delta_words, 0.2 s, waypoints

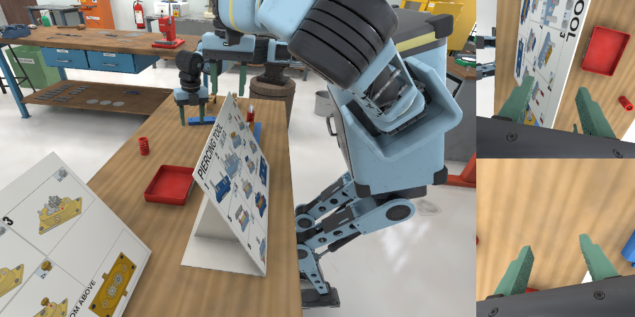R -147 432 875, -1 100 0, 92 1 39, 59. L -14 218 620, 1 100 0, -99 1 12, 54. Base. Camera 1380, 3 56 83, 100 -5 0

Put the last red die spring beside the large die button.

R near 1 tipaway 0 L left 1 down 1 tipaway 0 B592559502
